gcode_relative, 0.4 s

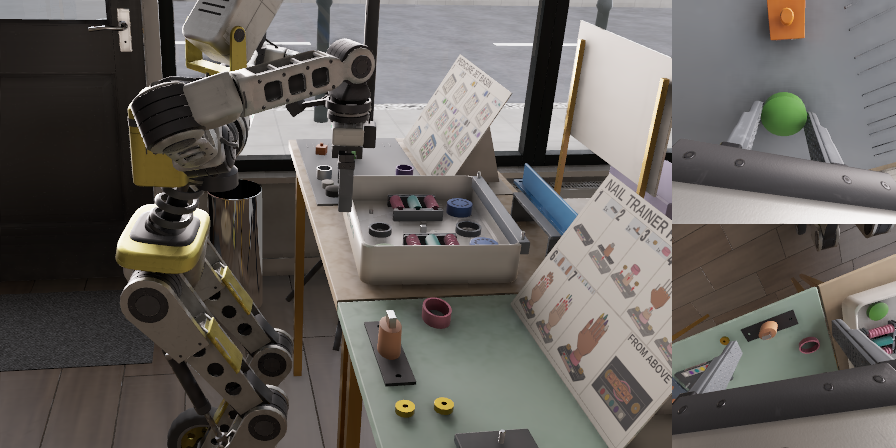R 295 -359 265, 0 0 -100, 0 100 0, 110. L 339 520 28, 0 0 -100, 50 87 0, 51. Base. Camera 260 -1531 740, 2 91 -42, 100 0 4

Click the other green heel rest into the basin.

T2 G91 G1 X5.8 Y-74.5 Z33.7 A0.0 B0.0 C0.0 S40.9
